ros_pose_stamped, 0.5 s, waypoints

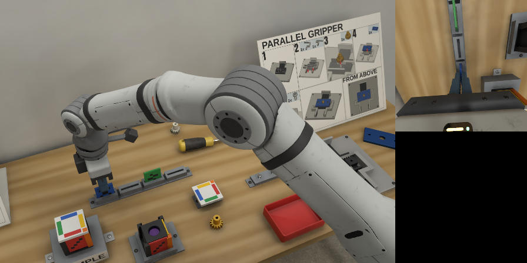R 484 507 856, 0 0 -100, -98 -19 0, 3. Camera -118 400 1584, 70 -15 -69, -21 -98 0
pose: {position: {x: 0.4838, y: 0.5066, z: 0.8561}, orientation: {x: 0.773, y: -0.635, z: -0.002, w: 0.001}}
gripper: {position: 0.0033}

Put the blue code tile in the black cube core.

pose: {position: {x: 0.4837, y: 0.5057, z: 0.8729}, orientation: {x: 0.778, y: -0.628, z: -0.002, w: 0.001}}
gripper: {position: 0.0000}
